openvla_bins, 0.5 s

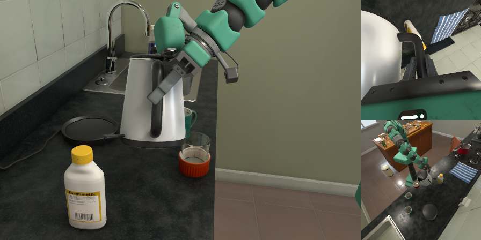R -50 -45 615, -67 74 -3, 16 10 -98, 23. Camera 512, 6 -89 -44

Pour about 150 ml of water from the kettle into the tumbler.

199 153 74 80 136 124 0
